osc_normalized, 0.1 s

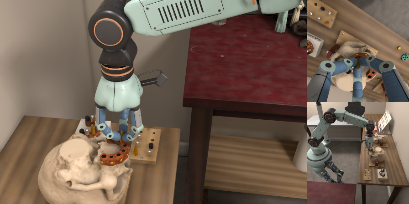R 548 156 220, 0 0 -100, -32 95 0, 5, tips 0 -10 145, 10 5 146, -9 5 146. Camera 233 651 742, 35 -72 -60, -90 -44 0

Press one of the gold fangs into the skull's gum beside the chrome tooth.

[0.000, 0.000, 0.026, 0.000, 0.000, 0.000, 0.91, 0.000, -0.021, 0.001, 0.020, 0.007, 0.001, -0.020, 0.007, 0.001]
